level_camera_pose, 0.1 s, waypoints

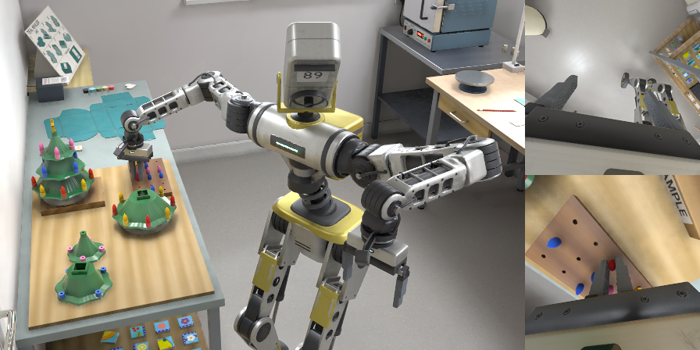R -426 1096 1826, 0 100 0, -98 0 19, 12. L 222 837 962, 0 100 0, -74 0 67, 110. Base. Camera 1942, 0 51 86, 100 0 0
R393774706500600500402500519012 L556709491500600500426500567110 B500500500

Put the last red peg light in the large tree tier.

R396765699500600500402500519000
